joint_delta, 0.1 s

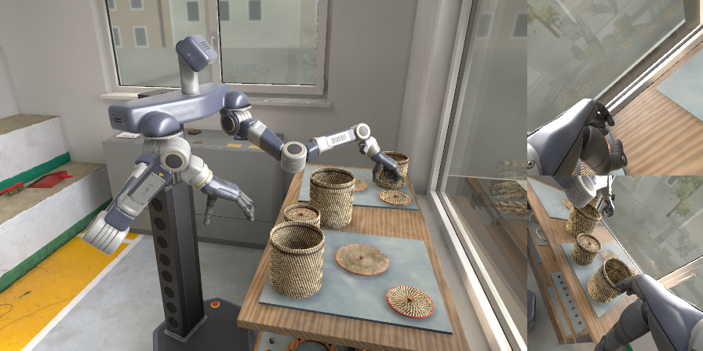R joints 82 64 -50 119 95 -99 -15, 360 -279 262, 2 3 -100, 71 70 3, 96, tips 15 -12 123, 21 106 124, 4 106 125, -13 107 122, -28 104 102. L joints -7 73 70 63 -38 -69 -44, 664 399 153, 6 0 -100, -98 -17 -6, 15, tips 17 -26 106, 17 -68 108, 7 -43 74, -10 -40 66, -21 -39 60. Torso joints 630. Base. Camera 865 -992 752, -44 81 -39, 88 48 -1

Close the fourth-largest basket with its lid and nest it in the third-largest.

R501499500498500500497500t500500500 L498500499501499501502501t500500500m500500500r500500500l500500500 B501498492
